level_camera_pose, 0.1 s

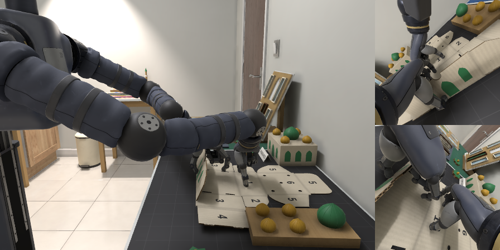R 159 363 789, 2 100 0, 7 -1 100, 57, tips 6 -3 123, 12 95 124, 6 44 73, -10 40 64, -21 39 58. L 68 345 790, 10 99 -1, -99 10 12, 49, tips 17 0 117, 15 -84 117, 6 -44 75, -10 -40 66, -21 -39 59. Base. Camera 378, 0 24 97, 100 2 0
R540591447502600500507499600057t500500500i500500500m500500500r500500500l500500500 L517586448510599499401510512049t500500500i500500500m500500500r500500500l500500500 B500500500

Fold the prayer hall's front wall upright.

R539595447500600500507500600043t509508502i503493502m500500498r500500499l500500499 L521593448507600499401507511034t497485497l501500500
